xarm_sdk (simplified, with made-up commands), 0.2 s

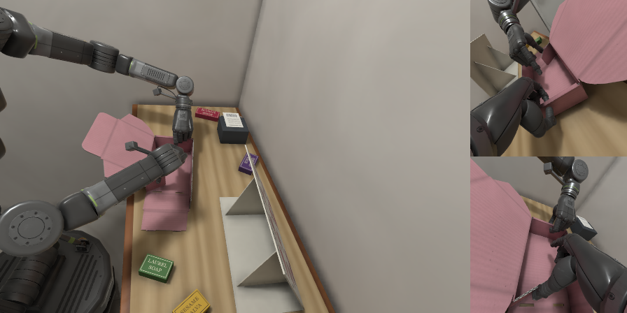R 468 179 74, -16 22 -96, 22 96 18, 73, tips 15 -14 122, 15 105 124, 6 44 74, -10 41 66, -21 39 60. L 484 334 56, -1 -6 -100, -10 99 -6, 1, tips 18 -34 105, 19 -55 108, 7 -45 63, -10 -42 56, -22 -41 51. Base. Camera 576 -461 716, 14 75 -65, 98 -2 19
right.set_servo_cartesian([468.5, 179.2, 74.4, 169.5, -11.4, 169.2])
right.set_gripper_position(649)
right.move_thumb(14.6, -13.6, 122.4)
right.move_index(15.3, 105.3, 123.9)
right.move_middle(5.9, 44.0, 74.4)
right.move_ring(-10.2, 40.6, 66.0)
right.move_little(-21.1, 38.9, 59.9)
left.set_servo_cartesian([484.1, 333.6, 55.7, -176.5, -1.1, -174.1])
left.set_gripper_position(7)
left.move_thumb(18.4, -34.1, 105.0)
left.move_index(19.2, -54.7, 107.8)
left.move_middle(6.8, -45.2, 62.9)
left.move_ring(-10.0, -42.5, 56.2)
left.move_little(-21.7, -41.4, 50.9)
base.move(0.0, 0.0, 0.0)

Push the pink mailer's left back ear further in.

right.set_servo_cartesian([450.2, 196.4, 74.5, 168.2, -13.8, 172.2])
right.set_gripper_position(630)
right.move_thumb(15.7, -11.5, 123.4)
right.move_index(16.2, 105.5, 123.4)
right.move_ring(-9.4, 40.3, 65.6)
right.move_little(-20.3, 38.9, 59.7)
left.set_servo_cartesian([482.0, 334.2, 45.1, -176.8, -1.6, -174.1])
left.set_gripper_position(0)
left.move_thumb(19.4, -44.3, 98.4)
left.move_index(22.7, -35.8, 94.9)
left.move_middle(6.8, -45.2, 62.8)
left.move_ring(-10.1, -42.8, 56.1)
left.move_little(-21.4, -41.4, 50.9)
base.move(0.1, 0.1, 0.0)
